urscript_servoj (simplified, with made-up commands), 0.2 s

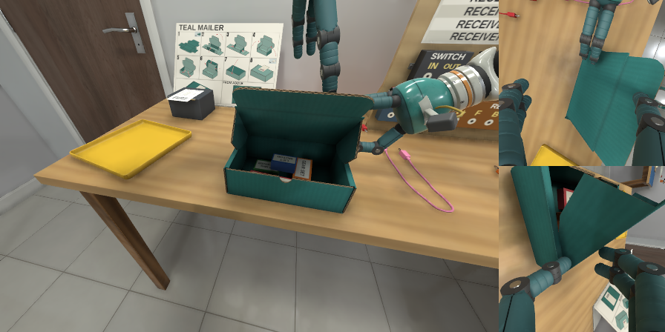R joints 98 46 -129 72 23 45 58, 540 -95 95, 4 80 -60, 2 60 80, 32, tips 0 -22 144, 12 29 146, -12 24 146. L joints 101 38 -80 86 -88 70 -99, 525 -14 222, 20 -20 -96, -96 -22 -15, 126, tips 0 75 146, 12 -74 146, -12 -74 146. Torso joints 483. Base. Head 12 38. Camera 192 18 271, 77 16 -62, 21 -98 0
right: servoj([1.7048, 0.8112, -2.2464, 1.2513, 0.3993, 0.7809, 1.0122])
right: rq_move(191)
right: set_thumb([0.000, -0.022, 0.144])
right: set_index([0.012, 0.029, 0.146])
right: set_middle([-0.012, 0.024, 0.146])
left: servoj([1.7654, 0.6614, -1.3952, 1.4977, -1.5331, 1.2304, -1.7199])
left: rq_move(0)
left: set_thumb([0.000, 0.075, 0.146])
left: set_index([0.012, -0.074, 0.146])
left: set_middle([-0.012, -0.074, 0.146])
set_torso([0.483])
set_base([0.000, 0.000, 0.0000])
set_head([0.2080, 0.6657])

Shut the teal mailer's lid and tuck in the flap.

right: servoj([1.6912, 0.8151, -2.2268, 1.2523, 0.3738, 0.7733, 1.0190])
right: rq_move(183)
right: set_thumb([0.000, -0.026, 0.146])
right: set_index([0.012, 0.025, 0.146])
right: set_middle([-0.012, 0.024, 0.147])
left: servoj([1.7536, 0.6874, -1.4395, 1.6094, -1.5719, 1.1803, -1.6308])
left: set_thumb([0.000, 0.076, 0.146])
left: set_index([0.012, -0.074, 0.147])
set_torso([0.482])
set_head([0.2053, 0.6666])
